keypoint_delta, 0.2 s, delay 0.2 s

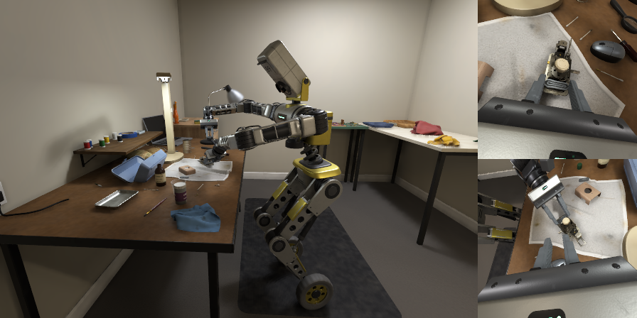R -185 265 1443, 13 69 -71, -98 0 -18, 22. L -176 392 1308, -46 65 61, 80 0 60, 45. Base. Camera 424, 0 28 96, 100 0 0

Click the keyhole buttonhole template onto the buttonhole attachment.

L501503499492499495507499507 B500500500
